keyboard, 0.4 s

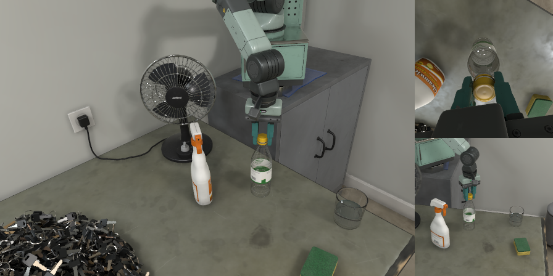R 122 509 746, -1 100 0, 97 1 -24, 31. Camera 716, -4 55 83, 100 8 0

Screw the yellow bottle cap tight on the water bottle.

> f9 w3 e15 x31
